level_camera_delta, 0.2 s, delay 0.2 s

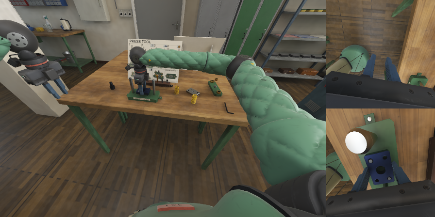R -128 398 596, 0 100 0, 16 0 99, 56. L -449 282 392, 0 100 0, 30 0 95, 26. Camera 1313, 0 69 73, 100 0 0

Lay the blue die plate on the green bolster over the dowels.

R500512500500500500490 L500500500
